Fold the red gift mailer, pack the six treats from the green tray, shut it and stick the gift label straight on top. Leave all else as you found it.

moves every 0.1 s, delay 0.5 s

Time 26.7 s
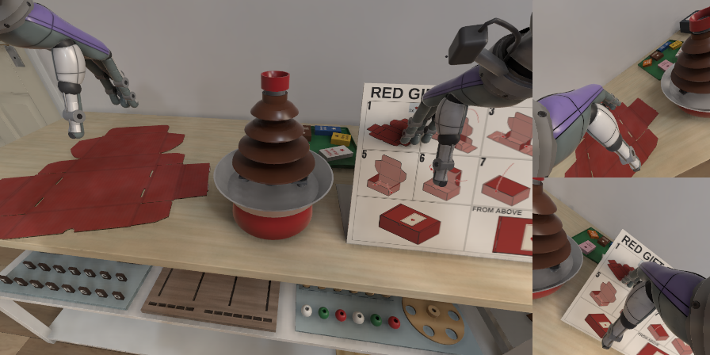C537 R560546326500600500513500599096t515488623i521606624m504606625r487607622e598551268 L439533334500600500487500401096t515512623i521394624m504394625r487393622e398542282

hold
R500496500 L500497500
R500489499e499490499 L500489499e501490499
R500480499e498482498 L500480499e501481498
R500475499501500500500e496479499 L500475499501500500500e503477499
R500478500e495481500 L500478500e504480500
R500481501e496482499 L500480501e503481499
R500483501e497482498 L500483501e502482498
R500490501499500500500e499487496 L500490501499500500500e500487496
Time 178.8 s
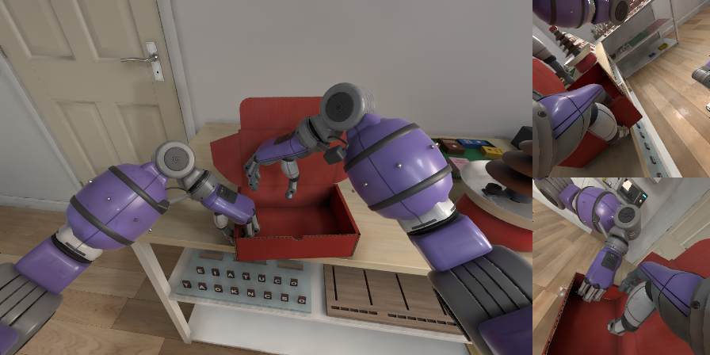C537 R504578344493600507407491535061t515508624i521583626m504585625r487587622e563567281 L485605332504600500401504511004t515463624i521443625m504445623r487447621e417576281

R536500494500518502500
R535500494501519502500
R535500494501519502500 Lt503472487m500509495r501503499
R536500494501518502500
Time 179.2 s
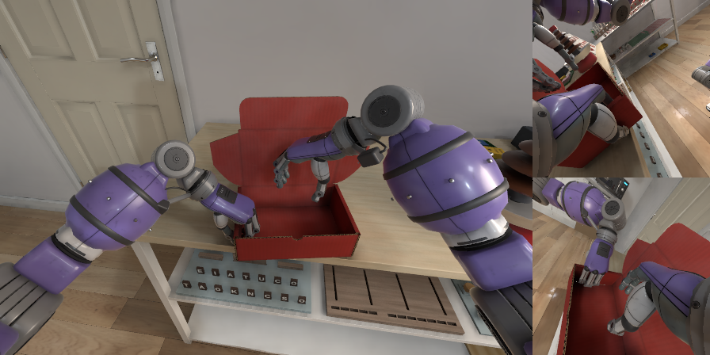C537 R516576342492599506414490549062t515508624i521585625m504585625r487587622e574569276 L485605332504600500401504511003t515463624i520443625m504445623r487447621e417577281

R536499495501518501500
R535499495501518501500
R535500494501518502500
R535500494501518502500
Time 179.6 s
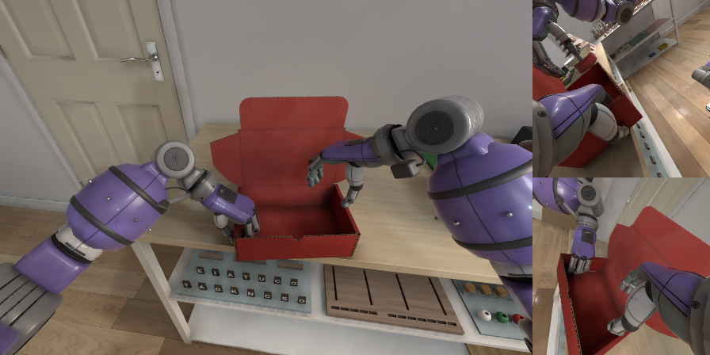C537 R531576340490599509430487570062t515508624i521586625m504585625r487587622e585573268 L484605332504600500401504511003t515463624i520443625m504445623r487447621e417577281

R536500494500519501500 Lm502510495
R535500495500519501500
R536500495501519502500
R535500494501518502500
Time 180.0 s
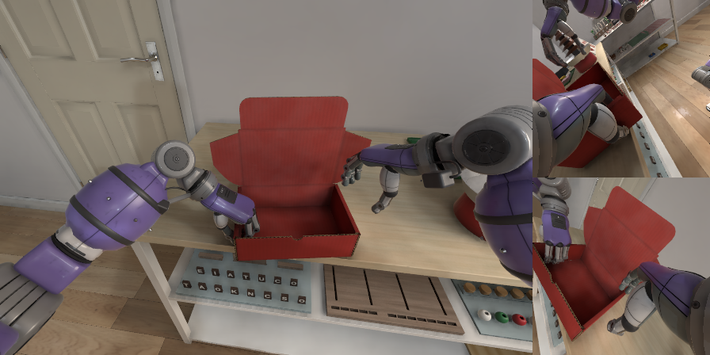C537 R549575337491599514455483588062t515508624i521586625m504585625r487587622e593576259 L485605332504600500401504511003t515463624i520443625m503445623r488447621e417577281

R535500494501519501500
R535499494501519501500
R527499496501514501500
R513500498
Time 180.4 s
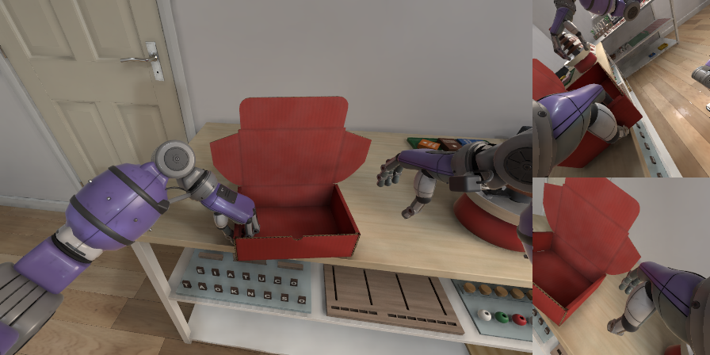C537 R565575335493598518483481597062t515508624i521586625m504585625r487587622e599577250 L485605332504600500401504511003t515463624i520443625m505445623r488447621e417576281

R503500500500502500500 Lt503473487i499517493m500511494
R500500500
hold
Re505494498
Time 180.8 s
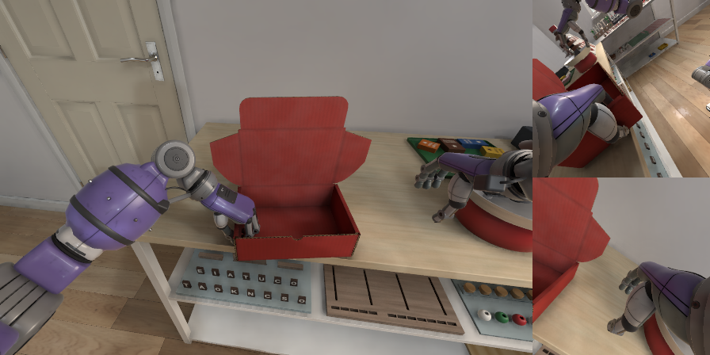C537 R580575332495598521510479597062t515508624i521586625m504585625r487587622e603577243 L485605332504600500401504511003t515463624i520443625m505445623r488447621e417576281

Re515483494
Re521474491
Re521470491
Re518470492
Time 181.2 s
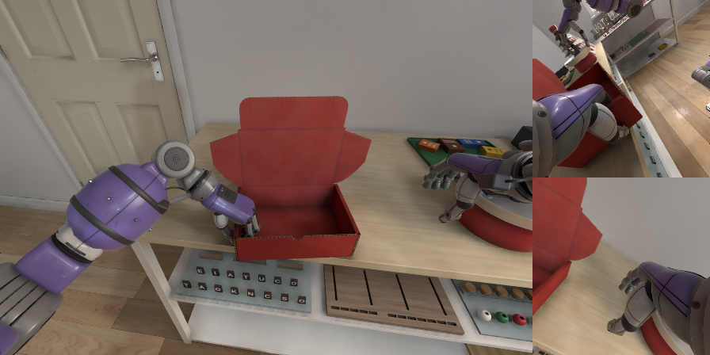C537 R582575332496597522513479597062t515508624i521586625m504585625r487587622e604577242 L485605332504600500401504511003t515463624i519444625m505445623r488447621e417576281

Re516470493
Re513472494 Lt503473488m499511493
Re511474495
hold
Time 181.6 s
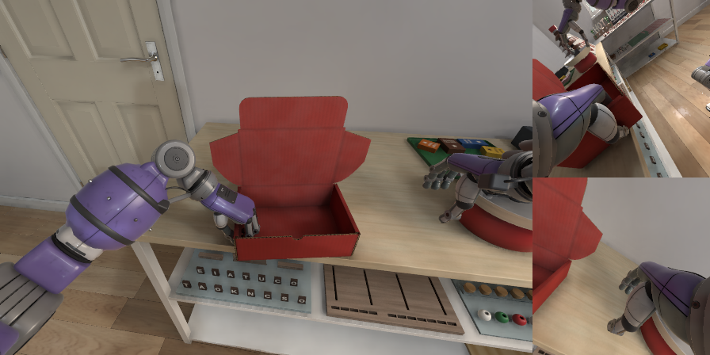C537 R582575332496598522513479597062t515508624i521586625m504585625r487587622e610571240 L484605332504600500401504511003t515463623i518444625m505445623r488447621e417577281

hold
hold
hold
B505499506
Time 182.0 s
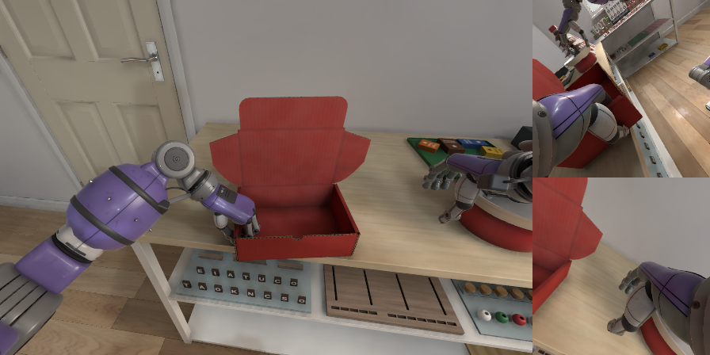C537 R582575332496598521513479597062t515508624i521586625m504585625r487587622e617558237 L485605332504600500401504511003t515463624i518444625m505445623r488447621e417577281

B515497519
B529495535
B541493550
B550491560
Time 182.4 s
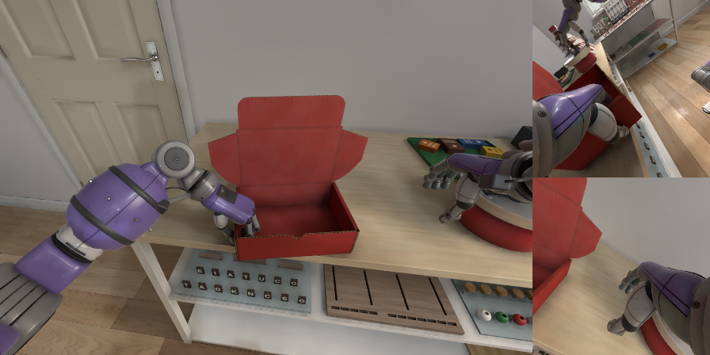C537 R582575332496598522513479597062t515508624i521586625m504585625r487587622e618555236 L484605332504600500401504511003t515463624i518444625m502446622r488448621e417576281

B554491566
B555491566
B552492563
Lt502474488i502518492r500501500 B545493555
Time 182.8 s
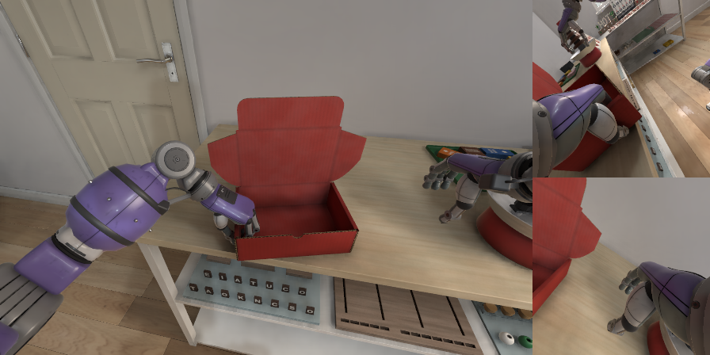C536 R582575332496597522513479597062t515508624i521586625m504585625r487587622e618555232 L484605332504600500401504511003t515463624i518444625m502446622r488448621e418577281

B535494543
Li501517492m503511493 B521496527
Li498514494r500502499 B509499512
Li498512495r500503499
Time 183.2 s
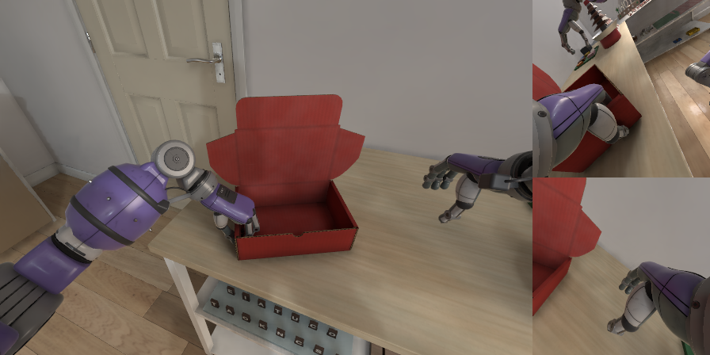C537 R582575332496598521513479597062t515508624i521586625m504585625r487587622e618555230 L484605332504600500401504511003t515463624i518443625m502446622r488448621e418576280

hold
R500500500
hold
hold
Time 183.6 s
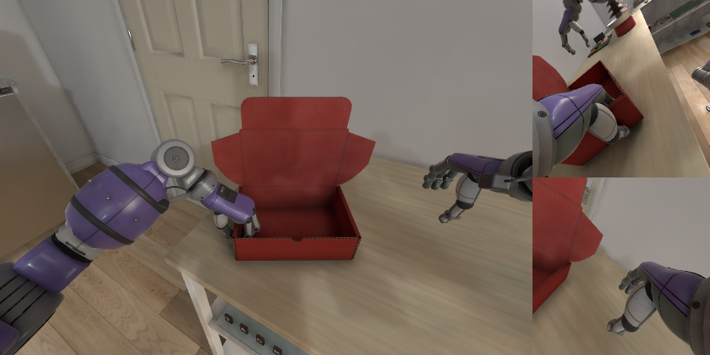C537 R582575332496598521513480597062t515508624i521586625m504585625r487587622e618555234 L484604332504600500401504511003t516464624i523445625m505446622r488447621e417576281

hold
R514501498500508501500t500498500i500502500m500503500r500502500 L500499500t499479492i498509497m498510495
R527503495499515501500t500492500i500508500m500508500r500507500 Lt499493498i499503499m499503499r500501500
R532503494499518501500 L500498500t500501500i501500500m501500500r500499500
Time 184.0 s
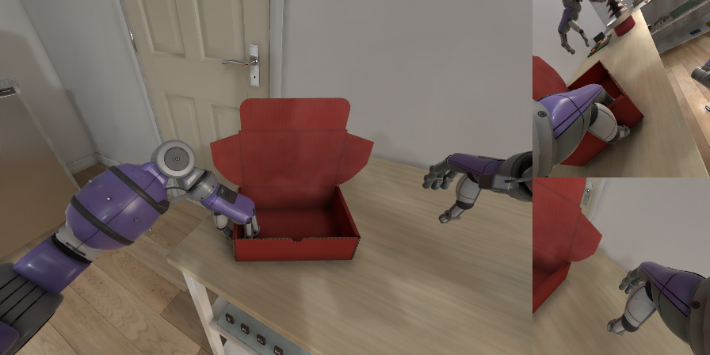C537 R582575332496598522513479597062t515508624i521586625m504585625r487587622e618555236 L484605332504600500401504511003t517464624i523444625m507446622r488448621e417576282

R532503495499518501500 L500496500t500501500i501499500m501499500
R533504495499518501500i500501500 L500490500t500501500i500498500m501498500r500498500
R532504495499518501500 L500482500t500502499i500498499m500498499r500497500
R531503494499518501500 L500469500t499506499i500493499m501493500r500492500
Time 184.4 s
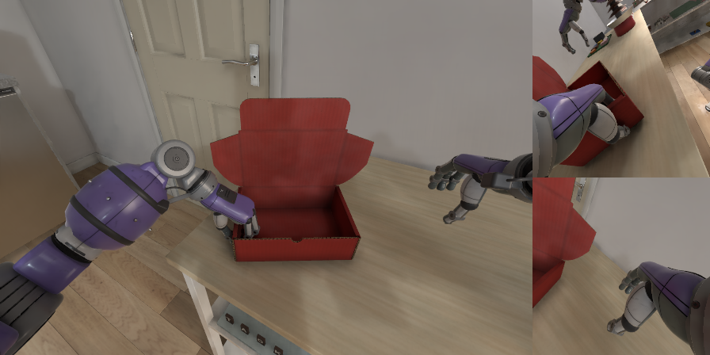C537 R586575331497598522521480596065t515507624i521587625m504587625r487588622e618554235 L484604332503600500401503511004t516464624i522444625m506446622r488447621e417576281

R532503494499518501500 L500457500t499508500i499492500m499489502r500488500
R532503495500518501500 L500452500t499506501m498490503
R532504495499518501500 L499454500500499500500t499503501m498495502r500493500
R531503495499518501500e500498502 L492472498500493498500m498499501
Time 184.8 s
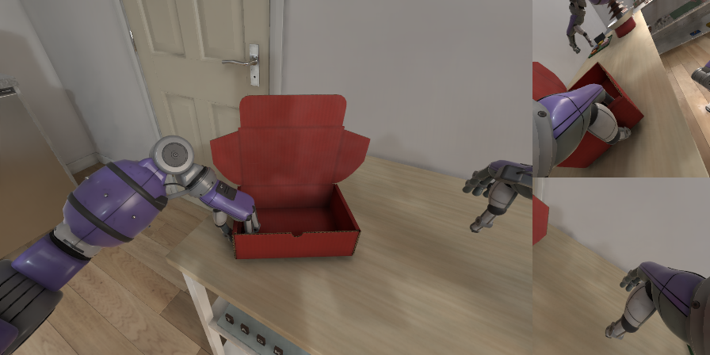C537 R600577329500598520546482587078t515500624i521593625m504593625r487593622e620553231 L484601332504600500401504511009t517466624i523442626m507444623r488446622e417576282

R531503495499518501500 L484488496501486496500i499499500
R532503494499518500500 L480496495501482496500
R532503494499518500500 L480497495501482496500
R533505492500517501500 L481497495501482496500
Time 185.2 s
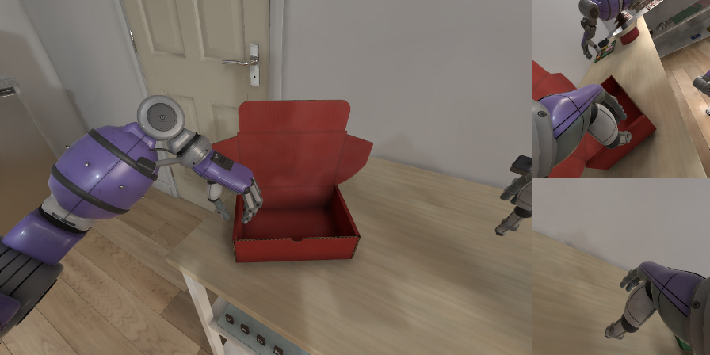C537 R614578327504598519569484571078t515500624i521593625m504593625r487593622e620553230 L484583332504600500401504510025t516474624i522434625m506433625r488434622e418569287

R534508490501516502500 L481497495501482495500
R535509488501517502500 L481497495501482495500
R536509488501517501500 L480497495501482496500
R536510488501517501500 L480496495501482496500
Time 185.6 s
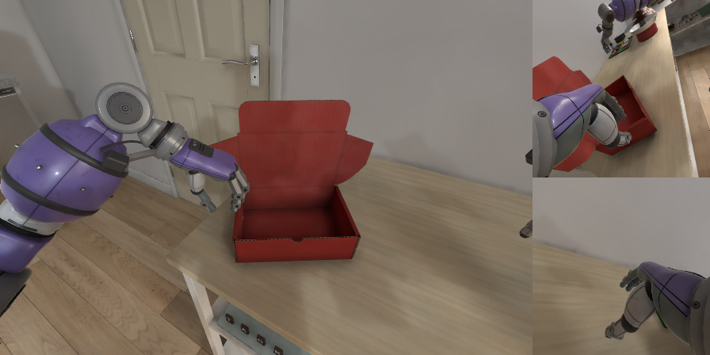C537 R628580324507598516586486550078t515500624i521593625m504593625r487593622e620553231 L478577330508600503401509489026t515474625i521433625m504433625r488432621e411568283

R536510488502517502500e501497500 L481496495501482496500
R535509488502516502500e500498502 L481497495501483496500
R536508487501516501500 L481497495501482495500
R535509488501517501500 L481497495501482495500
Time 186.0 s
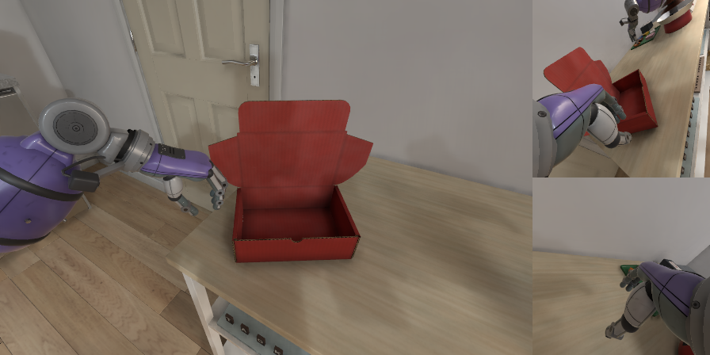C537 R643583320508599515596489526078t515500624i521593625m504593625r487593622e620553231 L470576328514599508408516463027t515474625i521433625m504433625r488432621e400569272

R536509488501517501500 L481497495501482496500
R536509488501517502500 L481497495501482496500
R533508489502516501500 L481497494501482496500
R520505494501509500500 L481497494501482496500
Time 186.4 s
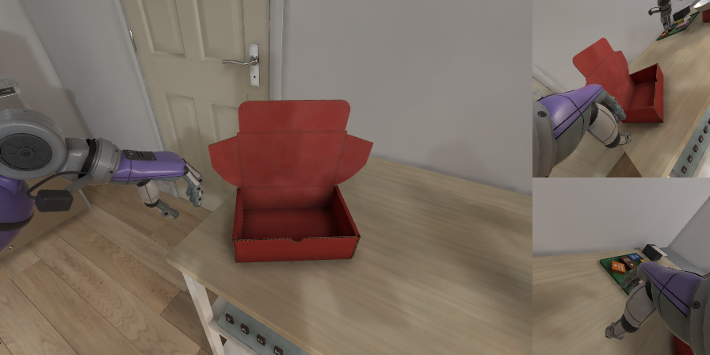C537 R659587314508598516600491502078t515500624i521593625m504593625r487593622e620553231 L461574326517598514423522440027t515474625i521433625m504433625r488432621e390568261

R506502498500503500500 L483497495501484496500
L489498497500490498500
L496500499
R500500501 L499500501500499501500
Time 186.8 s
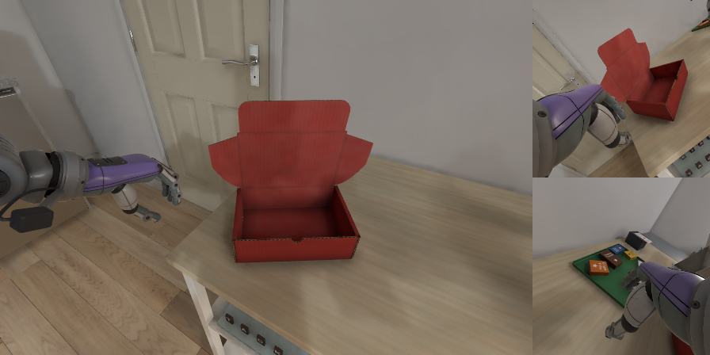C537 R675591309509598515597495476078t515500624i521593625m504593625r487593622e618554237 L453572324519596521444528422027t515474625i521433625m504433625r488432621e384566249

hold
hold
R500509500496499502500
R500519501492498504500
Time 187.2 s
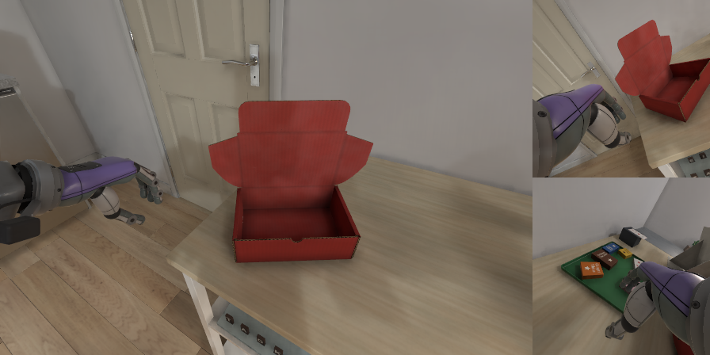C537 R678592308509598515595495470078t515500624i521593625m504593625r487593622e617554240 L447571323520595525461531413027t515474625i521433625m504433625r488432621e383569242

R500523502491498505500
R500522502492498504500
R500518501494499503500
R498514501496500501500
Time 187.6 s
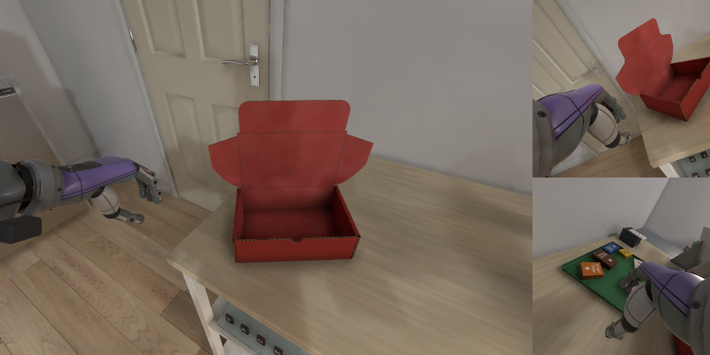C537 R678592308510598515595495471078t515500624i521593625m504593625r487593622e617554240 L447571323519595525462531413027t515474625i521433625m504433625r488432621e383569242

R494508503498499500500
R490503504500498500500
R485500504501496500500
R479500503500494500500
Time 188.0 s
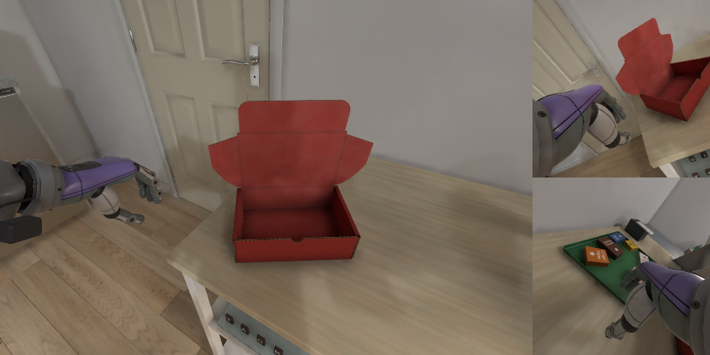C537 R678602308502600502597498474078t515500624i521593625m504593625r487593622e613555248 L447571323518595525462531413027t515474625i521433625m504433625r488432621e383568242

R473500505500493500500e507505483
R470500506500492500500
R468500507500492501500i500497500
R468500507500492501500
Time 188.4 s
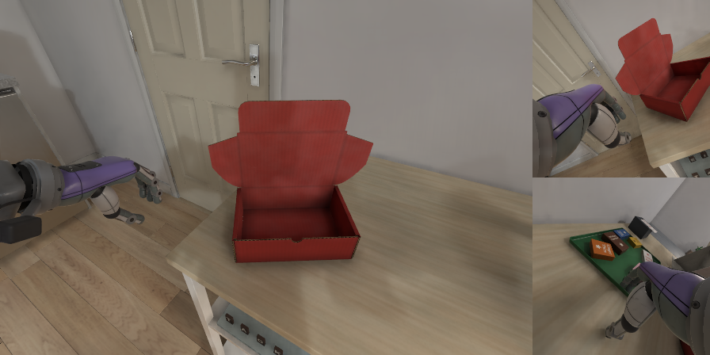C537 R675605309502600499597498475078t515500624i521593625m504593625r487593622e611556250 L447571323519595525462531413027t515474625i521433625m504433625r488432621e383568242

R468500507500492501500i500497500
R470500507500492500500i500497500
R470500507500492500500
R469500507499492501500
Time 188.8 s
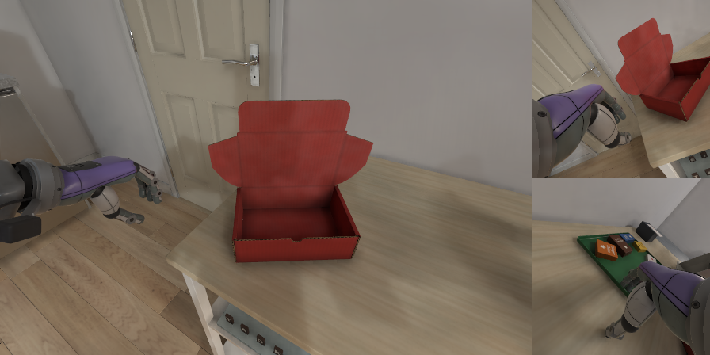C537 R663605311502600500599498487079t515500624i521595625m504593625r487593622e614559242 L447571323519595525462531413027t515474625i521433625m504433625r488432621e383568242

R469499506499493501500i500498501
R471500507500493501500e500500499
R482500504500495500500e500499500
R494500501
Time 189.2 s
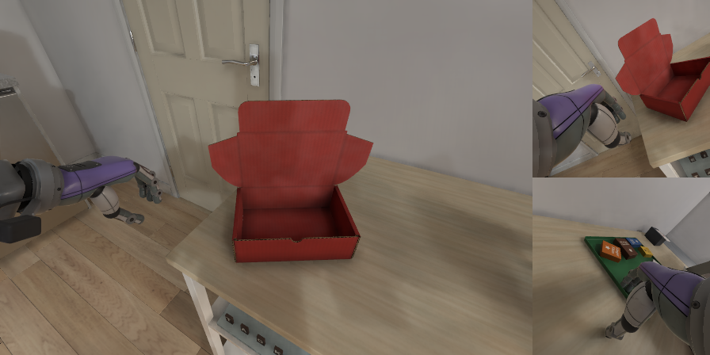C537 R649605314503600500600497499078t515500624i521593625m504593625r487593622e615561239 L447571323519595525462531413027t515474625i521433625m504433625r488432621e383568242

Ri499500500
Ri499500500
R499500501i500501500
R495500501500499500500
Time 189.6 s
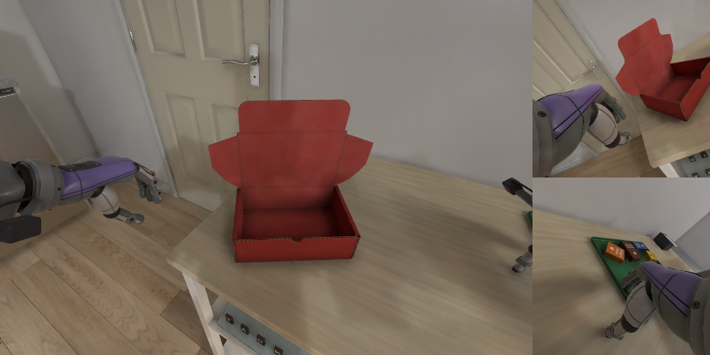C537 R637605317502600500600498510078t515500624i521593626m504593625r487593622e614562238 L447571323519595525462531413027t515474625i521433625m504433625r488432621e383568242

R491500502500498500500
R489500503500498501500
R487500503500497501500i501498500
R481500504500495500500
R475500504500493500500i501497500
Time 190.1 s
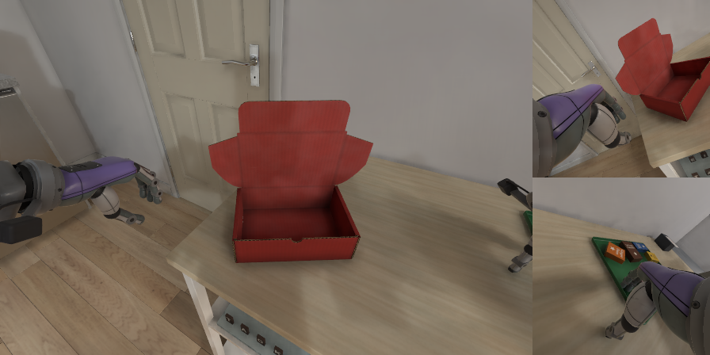C537 R636605317502600500599498510078t515500624i520593626m504593625r487593622e614563239 L447571323519595525462531413027t515474625i521433625m504433625r488432621e383569242

R473500504500492500500
R473500504500492500500
R472500505500492500500i500498500
R471500505500491500500
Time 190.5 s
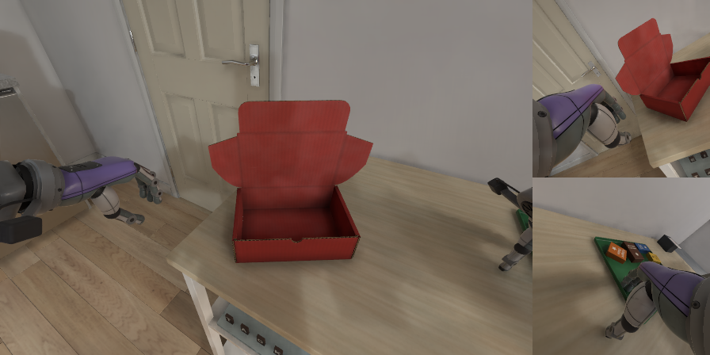C537 R631605318501600500599498515079t515500624i521595625m504593625r487593622e614563239 L447571323519595525462531413027t515474625i521433625m504433625r488432621e383569242

R473500505500492500500e498501505
R473500504500492500500
R469499502500491500500
R465500499500491501500
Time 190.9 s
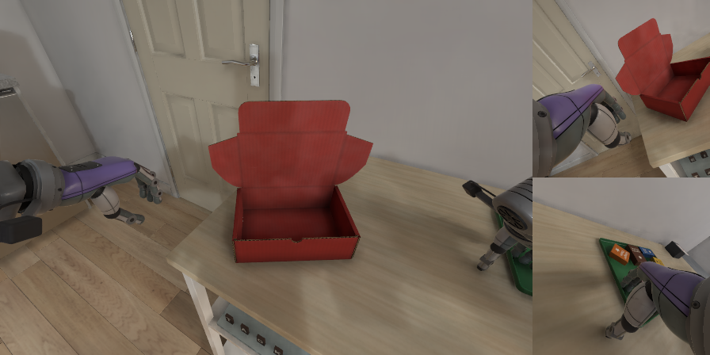C537 R619605320502600501597498526079t515500624i521594625m504593625r487593622e612565240 L447571323519595525462531413027t515474625i521433625m504433625r488432621e383569242

R463500497500491501500
R465500496500491500500
R465500497499492500500
R465500497499492500500
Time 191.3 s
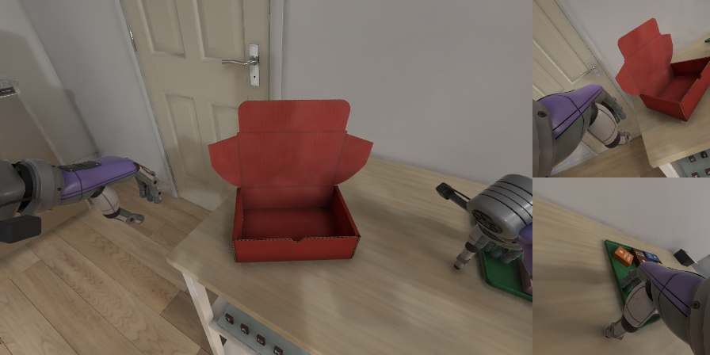C537 R607605322502600501593498538078t515500624i521593625m504593625r487593622e611566242 L447571323519595525462531413027t515474625i521433625m504433625r488432621e383568242

R463500497500491500500i500498501e492505509
R464501497500491500500
R465500497500491501500
R466500497500491501500
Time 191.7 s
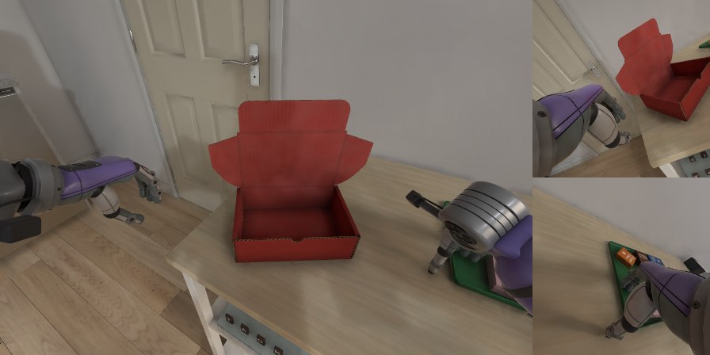C537 R591605320502600501587498550078t515500624i521593625m504593625r487593622e608570243 L447571323519595525462531413027t515474625i521433625m504433625r488432621e383568242

R472500498499494500500
R479500499499497500500
R490500500
Ri501499500
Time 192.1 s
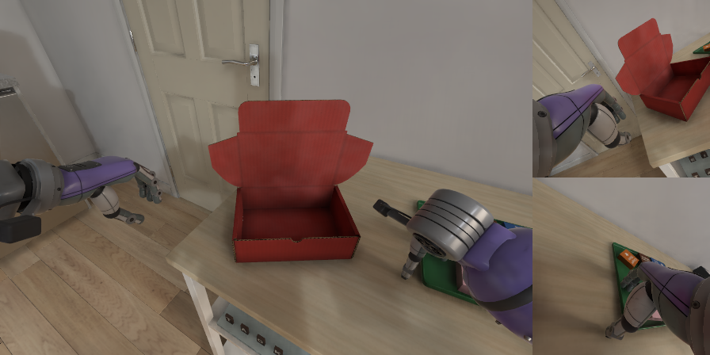C537 R575605319502600501579498561078t515500624i521593626m504593625r487593622e604572247 L447571323519595525462531413027t515474625i521433625m504433625r488432621e383568242

R500500500
hold
R501499499501499500500t500504500m500497500r500497500
R504494498502495498500t500506500i500496499m500495500r500495500
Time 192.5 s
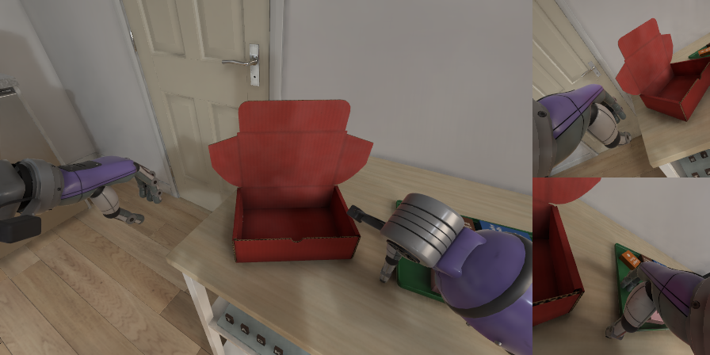C537 R565605318502600501575498567078t515500624i521593626m504593625r487593622e600575251 L447571323519595525462531413027t515474625i521433625m504433625r488432621e383568242

R509487496504492496500t500506500m500495500r500495500
R517476493505489495500t500504500i500496500m500496500r500496500e524480484
R524470492505487496500t500505500m500498500r500498500
R533478490502485498500t500501500
R539489487498483501500
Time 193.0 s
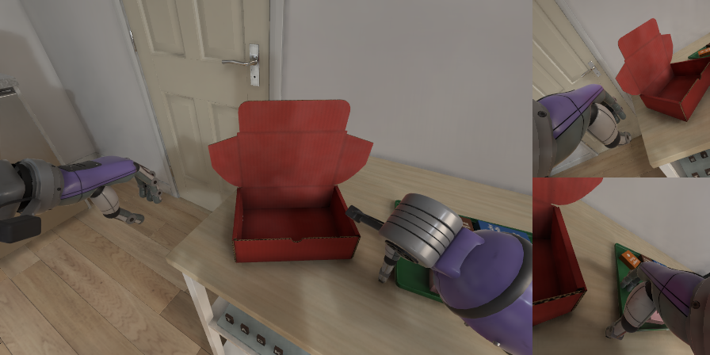C537 R565604318502600501574498567077t515501624i521592626m504593625r487593622e600576251 L447571323519595525462531413027t515474625i521433625m504433625r488432621e383568242

R543494486496482502500
R543494486497482501500
R543494487497483501500
R542494487497483502500
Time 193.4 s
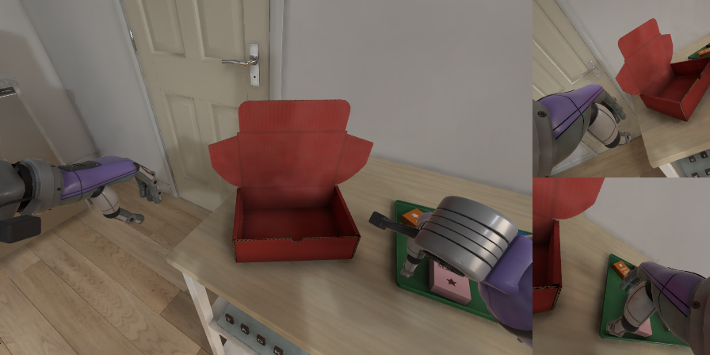C537 R572595316507599509562489577065t515507624i521587625m504587625r487587622e609568244 L447571323519595525462531413027t515474625i521433625m504433625r488432621e383568242

R543494486497483502500
R542495486497483502500
R543494487497483501500
R540494489498484501500
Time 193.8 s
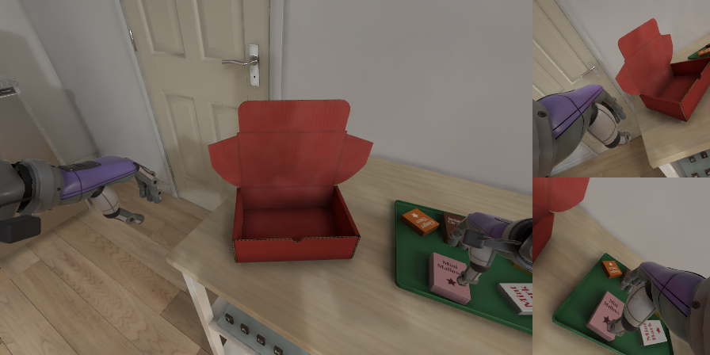C537 R589592310505600506540492591065t515507624i521587626m504587625r487587622e622551223 L447571323519595525462531413027t515474625i521433625m504433625r488432621e383569242

R526496493499490501500
R509499497
hold
hold
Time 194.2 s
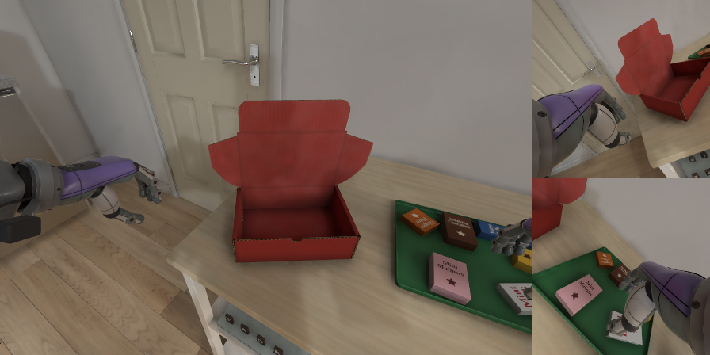C537 R607589304501600502515498599065t515507624i521587626m504587625r487587622e625530208 L447571323519595525462531413027t515474625i521433625m504433625r488432621e383569242

hold
hold
hold
hold
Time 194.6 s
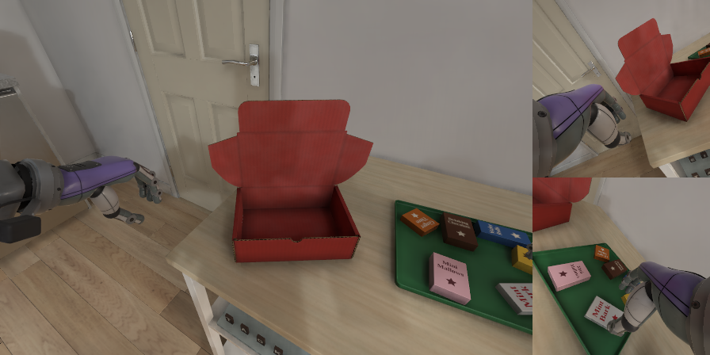C537 R618587301500600500500500600065t515507624i521587626m504587625r487587622e624523204 L447571323519595525462531413027t515474625i521433625m504433625r488432621e383568242

R500514499500501500500
R500527500500502500500
R500530500
R500526500500501500500
R500522500
R500517500
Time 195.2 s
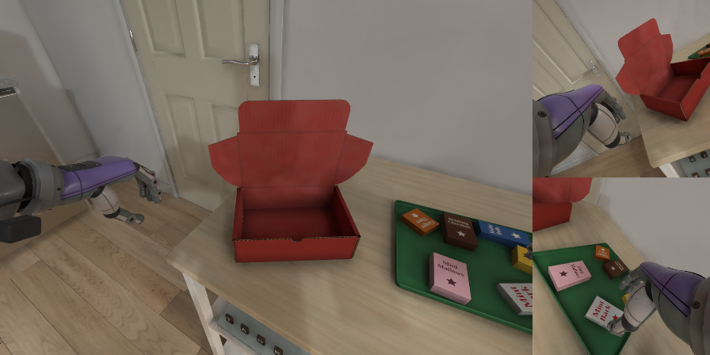C537 R618588301500600500500500600065t515507624i521587626m504587625r487587622e624523204 L447571323519595525462531413027t515474625i521433625m504433625r488432621e383568242

R500511500
hold
hold
hold
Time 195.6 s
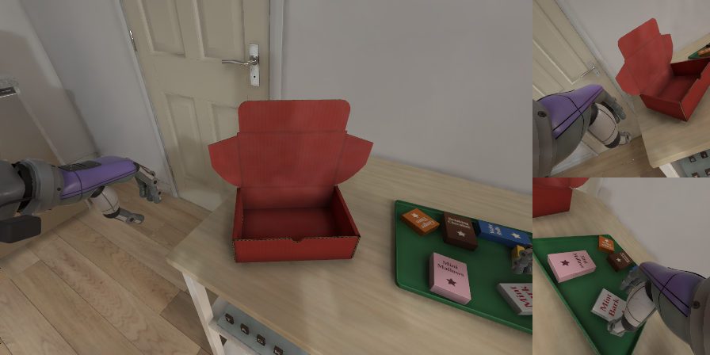C537 R618599301500600500502500600065t515507624i521587626m504587625r487587622e624528206 L447571323519595525462531413027t515474625i521433625m504433625r488432621e383568242

hold
hold
R501499500
hold
